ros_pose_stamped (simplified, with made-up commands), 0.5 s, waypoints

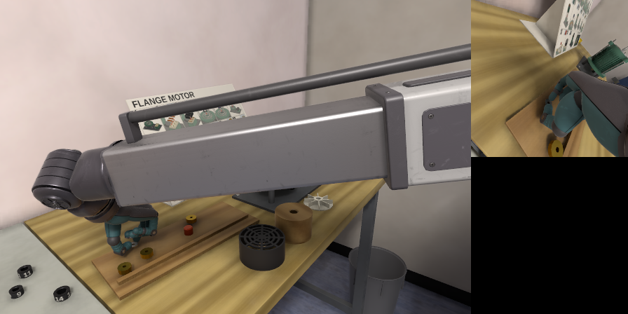R 780 221 830, 0 -2 -100, 19 -98 2, 0, tips 18 35 104, 19 60 104, 7 32 73, -8 29 67, -17 31 58. Base. Camera 296 501 1194, 58 -74 -33, -80 -60 -4
pose: {position: {x: 0.7798, y: 0.2213, z: 0.8296}, orientation: {x: 0.995, y: 0.098, z: 0.001, w: 0.009}}
gripper: {position: 0.0000}
thumb: {thumb_x: 0.0181, thumb_y: 0.0355, thumb_z: 0.1038}
index: {index_x: 0.0190, index_y: 0.0598, index_z: 0.1041}
middle: {middle_x: 0.0069, middle_y: 0.0322, middle_z: 0.0730}
ring: {ring_x: -0.0083, ring_y: 0.0288, ring_z: 0.0669}
little: {little_x: -0.0171, little_y: 0.0311, little_z: 0.0585}
base: {forward: 0.0000, left: 0.0000, turn_left: 0.000}

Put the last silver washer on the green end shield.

pose: {position: {x: 0.7504, y: 0.1513, z: 0.8875}, orientation: {x: 0.997, y: 0.083, z: 0.002, w: 0.009}}
thumb: {thumb_x: 0.0171, thumb_y: 0.0385, thumb_z: 0.1018}
index: {index_x: 0.0197, index_y: 0.0550, index_z: 0.1021}
middle: {middle_x: 0.0069, middle_y: 0.0322, middle_z: 0.0727}
ring: {ring_x: -0.0083, ring_y: 0.0298, ring_z: 0.0639}
little: {little_x: -0.0166, little_y: 0.0314, little_z: 0.0592}
base: {forward: -0.0001, left: 0.0002, turn_left: 0.000}
